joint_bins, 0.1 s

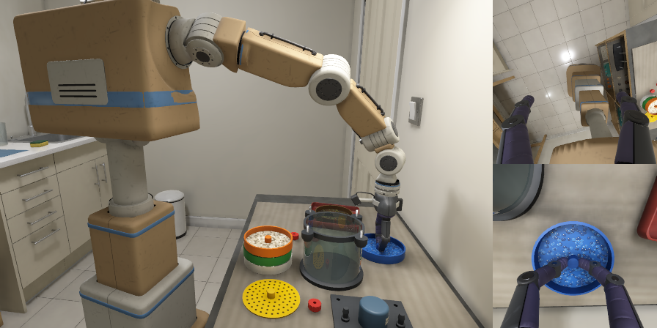R joints 49 69 -111 43 -32 28 71, 203 -689 37, 1 1 -100, 98 20 1, 12, tips 0 -18 146, 0 11 146. L joints 128 13 -95 105 -83 36 -88, 327 117 444, 0 0 -100, 0 -100 0, 126, tips 0 75 146, 0 -74 147. Torso joints 671. Base. Camera -637 -674 467, 88 40 -25, 41 -91 -2

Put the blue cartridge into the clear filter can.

137 136 129 141 119 121 125 0 128 128 128 128 128 128 128 128 128 128 128 128 128 255 128 128 128 128 128 128 128 128 128 128
